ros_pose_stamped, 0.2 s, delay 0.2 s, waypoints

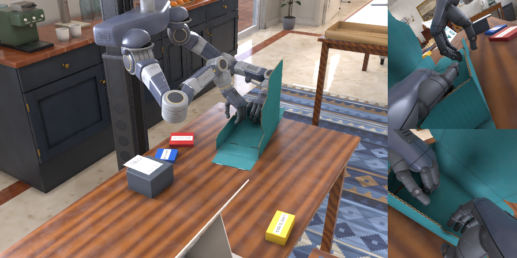R 438 -92 825, -20 2 -98, 98 -7 -20, 29, tips 15 25 124, 22 69 125, 4 69 125, -12 70 121, -28 72 109. L 502 8 770, -18 -41 -89, -10 91 -40, 0, tips 60 -93 84, 23 -58 116, 5 -61 121, -12 -57 115, -31 -56 103. Base. Camera 820 -1570 1596, -31 82 -48, 94 34 -3
right_pose: {position: {x: 0.4382, y: -0.0922, z: 0.8253}, orientation: {x: -0.728, y: -0.678, z: 0.069, w: 0.075}}
right_gripper: {position: 0.0289}
right_thumb: {thumb_x: 0.0151, thumb_y: 0.0249, thumb_z: 0.1239}
right_index: {index_x: 0.0215, index_y: 0.0686, index_z: 0.1250}
right_middle: {middle_x: 0.0041, middle_y: 0.0689, middle_z: 0.1249}
right_ring: {ring_x: -0.0123, ring_y: 0.0697, ring_z: 0.1214}
right_little: {little_x: -0.0279, little_y: 0.0724, little_z: 0.1093}
left_pose: {position: {x: 0.5016, y: 0.0078, z: 0.7699}, orientation: {x: 0.031, y: -0.972, z: 0.209, w: 0.101}}
left_gripper: {position: 0.0000}
left_thumb: {thumb_x: 0.0599, thumb_y: -0.0933, thumb_z: 0.0840}
left_index: {index_x: 0.0226, index_y: -0.0581, index_z: 0.1159}
left_middle: {middle_x: 0.0054, middle_y: -0.0610, middle_z: 0.1208}
left_ring: {ring_x: -0.0117, ring_y: -0.0570, ring_z: 0.1152}
left_little: {little_x: -0.0315, little_y: -0.0557, little_z: 0.1033}
base: {forward: 0.0000, left: 0.0000, turn_left: 0.000}

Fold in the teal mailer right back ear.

right_pose: {position: {x: 0.4396, y: -0.1626, z: 0.8730}, orientation: {x: -0.633, y: -0.773, z: 0.020, w: 0.029}}
right_thumb: {thumb_x: 0.0153, thumb_y: 0.0247, thumb_z: 0.1238}
right_index: {index_x: 0.0217, index_y: 0.0678, index_z: 0.1254}
right_middle: {middle_x: 0.0042, middle_y: 0.0691, middle_z: 0.1250}
right_ring: {ring_x: -0.0128, ring_y: 0.0693, ring_z: 0.1215}
right_little: {little_x: -0.0278, little_y: 0.0722, little_z: 0.1093}
left_pose: {position: {x: 0.4993, y: 0.0085, z: 0.7538}, orientation: {x: 0.036, y: -0.973, z: 0.195, w: 0.119}}
left_index: {index_x: 0.0226, index_y: -0.0575, index_z: 0.1158}
left_middle: {middle_x: 0.0052, middle_y: -0.0602, middle_z: 0.1225}
left_ring: {ring_x: -0.0118, ring_y: -0.0557, ring_z: 0.1167}
left_little: {little_x: -0.0315, little_y: -0.0562, little_z: 0.1032}
base: {forward: -0.0001, left: 0.0000, turn_left: 0.000}
